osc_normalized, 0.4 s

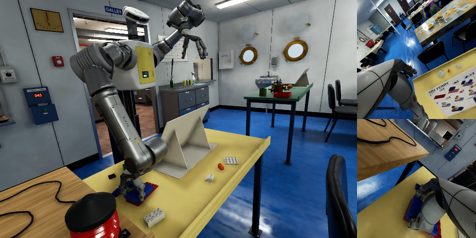R 306 -574 26, -2 0 -100, -98 22 2, 57, tips 12 13 134, 26 86 135, 8 87 135, -11 47 60. L 432 -41 542, -9 5 -99, -97 21 10, 104, tips 9 10 133, 25 -112 135, 6 -113 135, -11 -113 131. Base. Camera 683 -1054 477, -32 91 -27, 95 31 -8

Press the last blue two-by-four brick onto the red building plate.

[-0.003, 0.002, -0.035, 0.000, 0.000, 0.000, 0.18, 0.000, 0.000, 0.006, 0.000, 0.000, 0.000, 0.000, 0.000, 0.000, 0.000, 0.000, 0.000, 0.000, 0.000, 0.000, 0.000, 0.000, 0.000, -1.00, 0.000, 0.000, 0.000, 0.000, 0.000, 0.000, 0.000, 0.000, 0.000, 0.000, 0.000, 0.000, 0.000, 0.000, 0.000]
